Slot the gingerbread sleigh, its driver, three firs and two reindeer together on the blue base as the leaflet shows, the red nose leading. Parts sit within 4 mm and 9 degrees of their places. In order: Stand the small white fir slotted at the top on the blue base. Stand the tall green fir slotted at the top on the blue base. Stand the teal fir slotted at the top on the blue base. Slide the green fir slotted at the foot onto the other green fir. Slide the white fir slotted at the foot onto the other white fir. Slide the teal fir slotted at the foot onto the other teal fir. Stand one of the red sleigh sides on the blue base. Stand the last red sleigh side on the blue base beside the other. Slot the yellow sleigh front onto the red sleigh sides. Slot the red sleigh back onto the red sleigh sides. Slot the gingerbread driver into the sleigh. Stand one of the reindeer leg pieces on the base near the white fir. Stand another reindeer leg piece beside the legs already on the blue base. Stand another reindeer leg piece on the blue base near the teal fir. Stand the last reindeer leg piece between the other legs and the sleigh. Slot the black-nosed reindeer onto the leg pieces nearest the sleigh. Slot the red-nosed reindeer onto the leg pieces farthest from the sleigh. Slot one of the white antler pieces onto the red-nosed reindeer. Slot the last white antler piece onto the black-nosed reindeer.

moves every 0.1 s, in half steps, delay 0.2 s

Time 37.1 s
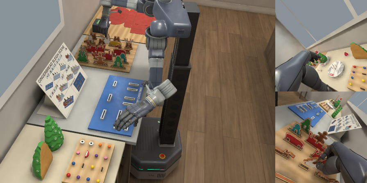C542 R457798744500600500483500401000t515537625i516555626m506544569r490542561l479540555e464709708 L503743466462588472572547551096t515512623i521394624m504394625r487393622l472396602e542769541

hold
R493500497
hold
hold
hold
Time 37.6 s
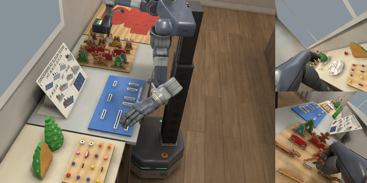C542 R460798745500600500483499401000t515537625i516555626m506544569r490542561l479540555e466709709 L506743468461588472572548551096t515512623i521394624m504394625r487393622l472396602e544769542

hold
hold
hold
hold
R500482500
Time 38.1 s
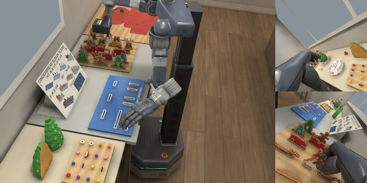C542 R460798746499600500483499401000t515537625i516555626m506544569r490542561l479540555e466709709 L507742468461588472572548551096t515512623i521394624m504394625r487393622l472396602e544769542

R504462502 L504498502
R504446502500506500500
R504442502500512500500t500506498
R502458501499522502500e503466497
R502480501499532502500e504474502
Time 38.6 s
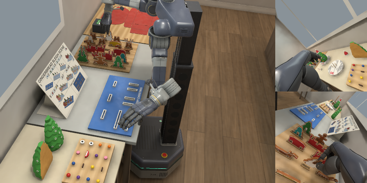C542 R460789745499600500480500402000t515537625i516555626m506544569r490542561l479540555e466703707 L506743468461588472572548551096t515512623i521394624m504394625r487393622l472396602e544769542

R502490501499536502500e504478502
R502492501499538502500
R502492501501538503500
R501490498501536503500
R501490498501536503500
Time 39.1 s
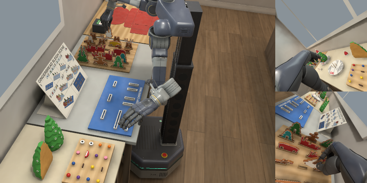C542 R460784745498600500451499413000t515537624i516555626m506544569r490542561l479540555e467696706 L506743468461588472572548551096t515512623i521394624m504394625r487393622l472396602e544769542

R501490498499538502500e505476489
R501492498499538502500e505476489
R501490498501538503500e504476480
R501490498502536501500e503480476
R499492497502536501500e504480474
